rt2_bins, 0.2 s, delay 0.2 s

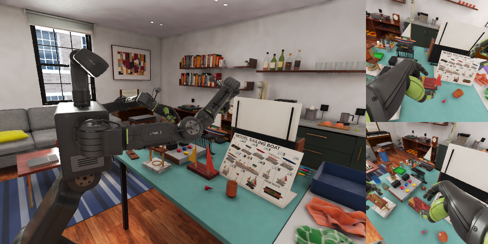R 629 -100 1215, -27 45 -85, 87 50 -1, 31, tips 15 24 124, 23 70 125, 6 70 125, -10 40 66, -21 39 60. L 502 65 1158, 37 -65 -66, -87 -50 0, 30, tips 15 -16 124, 15 -77 125, 7 -44 74, -10 -40 66, -21 -39 60. Base. Camera -5 -824 1404, 51 82 -24, 85 -52 3

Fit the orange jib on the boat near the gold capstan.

0 128 128 128 128 128 128 173 128 128 128 128 128 128 128 128 128 128 128 128 128 128 128 128 128 128 128 128 128 176 128 128 128 128 128 128 128 128 128 128 128 128 128 128 128 138 106 129
